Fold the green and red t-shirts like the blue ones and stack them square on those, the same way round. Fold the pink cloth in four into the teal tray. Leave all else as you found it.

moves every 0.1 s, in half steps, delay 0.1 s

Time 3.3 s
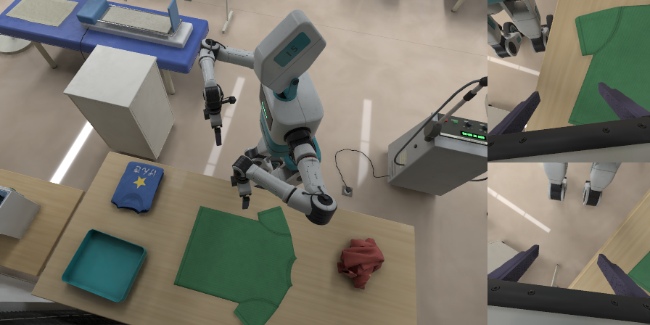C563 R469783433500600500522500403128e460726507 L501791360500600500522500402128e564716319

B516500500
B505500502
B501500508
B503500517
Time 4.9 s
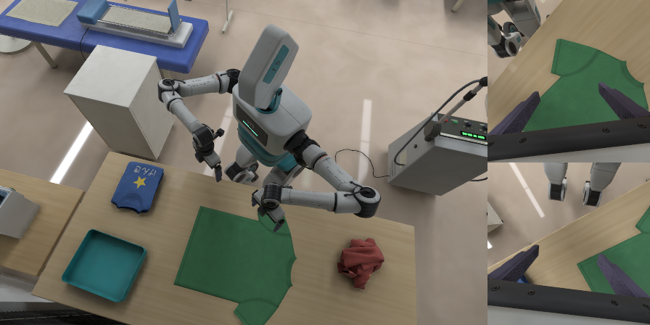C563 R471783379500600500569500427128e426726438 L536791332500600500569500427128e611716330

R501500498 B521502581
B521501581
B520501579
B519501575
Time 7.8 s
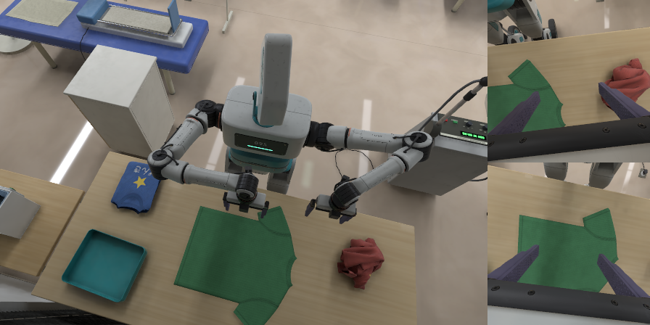C563 R509768332500600500598500480128e438712354 L589776331500600500598500480128e651701371

hold
hold
R490500503499506502497
R480500507499514504490
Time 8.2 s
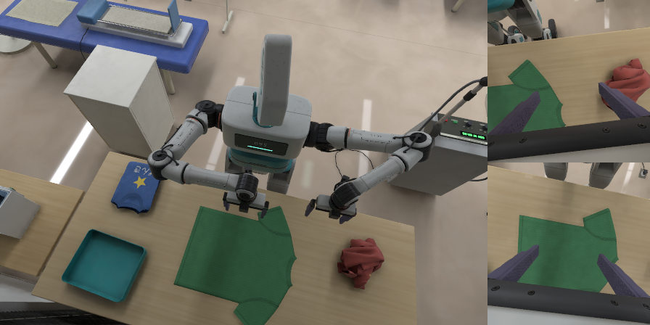C563 R507768333499600500597501477128e437711355 L589776330500600500598500480128e651701371

R467500513497524503500
R458500516496530505484
R453500516498532506500
R453500516498532506494
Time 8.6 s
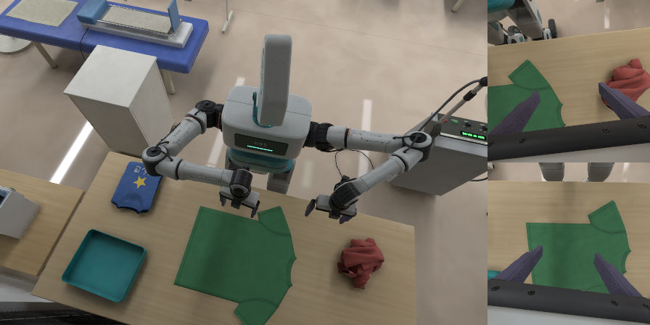C563 R499768335496600498591503459112e431710358 L589776331500600500598500480128e651701371

R452500518497532507500
R454500519497532507493
R454500519497532507500
R452500518495532507494
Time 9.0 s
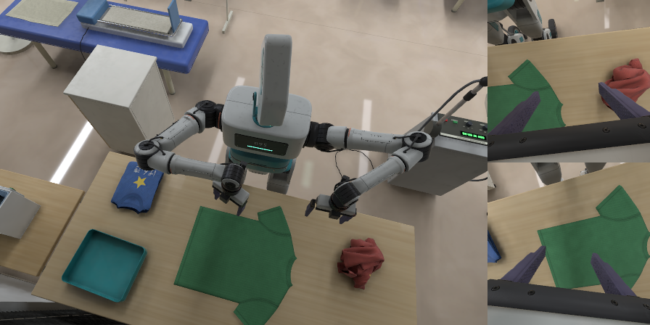C563 R489768339490599497578506437099e424709363 L589776331500600500598500480128e651701371

R453500516496532505500
R455500517498532506494
R454500519497532507500e475490525
R454500519497532507493e475488527
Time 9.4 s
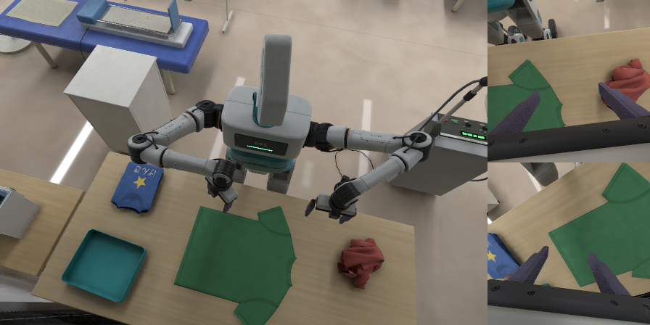C563 R479768343485599497560506420087e418707369 L589776330500600500598500480128e651701371

R454500519498532506500
R454500519498530506494
R454500519497530507500e476486534
R454498519497532507493e479476539
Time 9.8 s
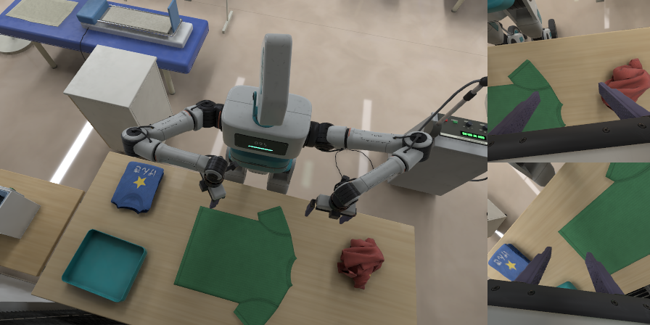C563 R469768347480598498539506408074e412706375 L589776331500600500598500480128e651701371

R454498519495532507500e479484537
R454500519495532507494e477496532
R454502519498532506500e478502530
R454500519498532506494
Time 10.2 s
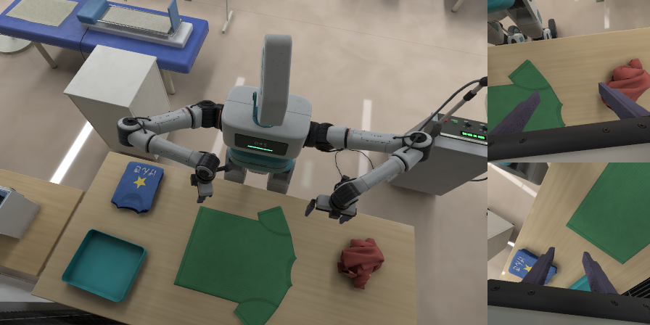C563 R459768351476597501515505401061e407704383 L589776330500600500598500480128e651701371

R454500519497532507500
R454500519497532507493e481498533
R454498519497532507500e482494536
R456498520495530507497e484494537
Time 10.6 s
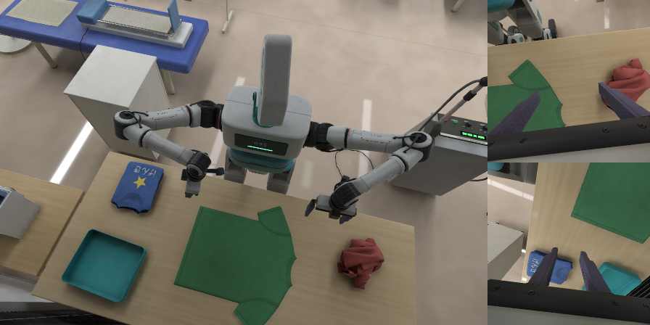C563 R447768356471596505487502401045e403704390 L589776330500600500598500480128e651701371

R464500516496524505500e487500529
R474500511499518504500e491502518
R487500506499510502500
hold
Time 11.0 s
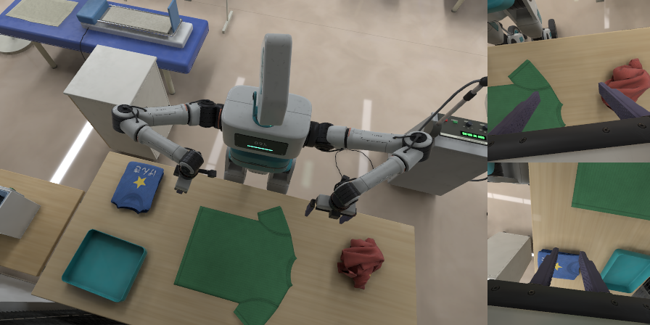C563 R443768358470595507476500403045e400704395 L589776330500600500598500480128e651700371

hold
hold
L500500500500498500500
L502502501500494500500
L506502500499490502500
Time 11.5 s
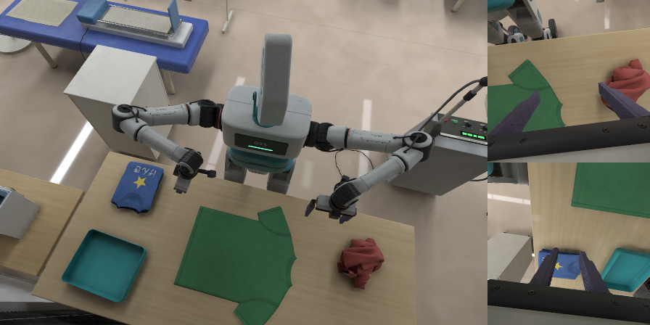C563 R443768358470595507476500403045e400704395 L589776331500600500598500482128e652701371

L510504502500484504500
L512508502500478504500e514516518
L512510502500472504500e514516520
L511512504502468507500e517526522
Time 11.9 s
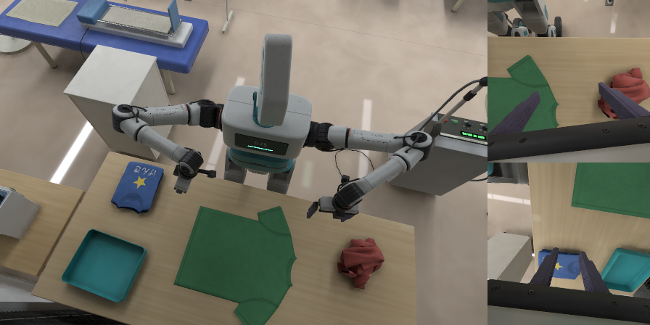C563 R443768358470595507476500403045e401705395 L591778331496600500600504498128e655705375

L510516506503464508500e520534521
L508518507503460510500e516538519
L501520509505458510500e517544517
L492524510506458511500e515552510
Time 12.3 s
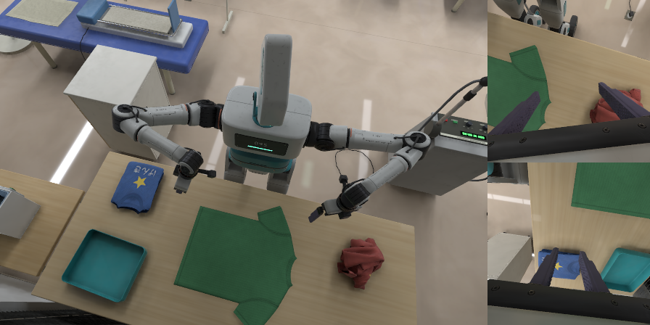C563 R443768358470595507477500403045e400704395 L593781332489599500596511527128e659714379

L485528511509458514500e512554509
L475528510511458515500e508558501
L465528512512460513500e507560494
L456528515514462514500e500566483
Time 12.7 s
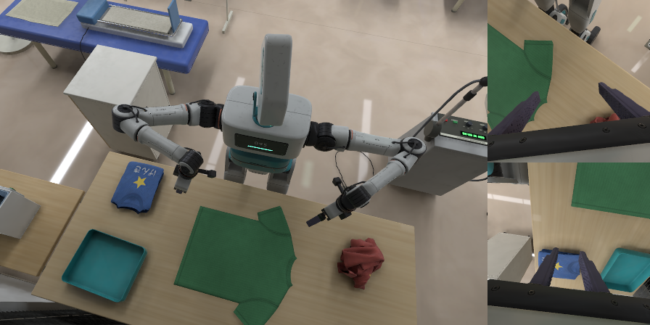C563 R443768358470595507477500403045e400705395 L587788335478597503581516557128e661727379

Re500500500 L445524515517464513500e494566476
L440524516517468511500
L429520518518468509500e479560453
L427518521517472506500e477550453
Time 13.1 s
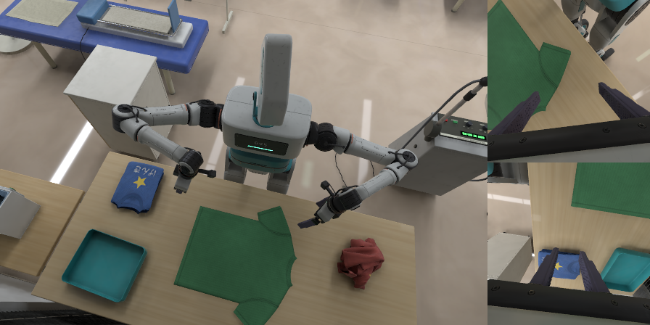C563 R443768358470595507477500403045e400704395 L574793338468595508563514577128e658741372

L430514520516478504500e470538445
L431512523515480499500e467532440
L438510523512482496500e462518438
L443508525509484493500e458506437
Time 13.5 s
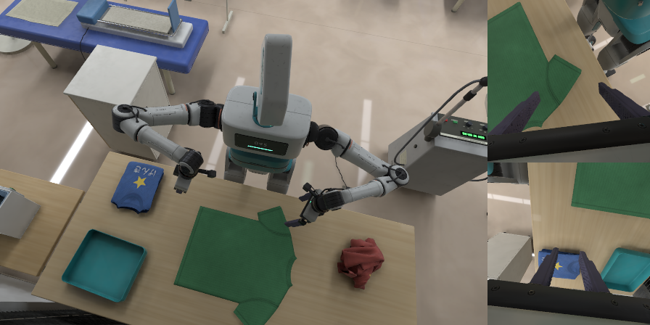C563 R443768358470595507477500403045e401704395 L560796343467594513550505587128e651748359

L451508526508486490500e455498438
L460508525505488487500e455490440
L471510521501488485500e457480445
L478510517500488483500e458474447
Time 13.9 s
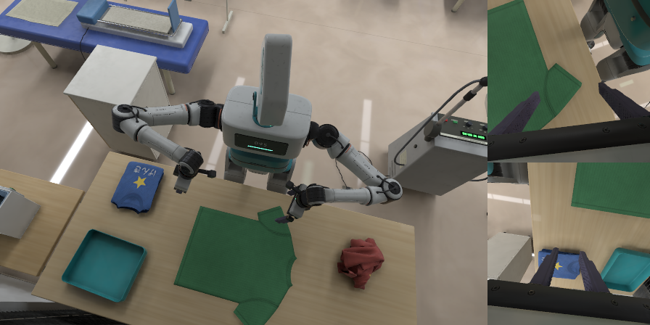C563 R443768358470595507477500403045e401705395 L550798348475596514541497591128e641746346

L486510514498488482500e454472452
L495510509494488483500e457466460
L500510504491490484500e464464467
L504508501493490484500e466466472
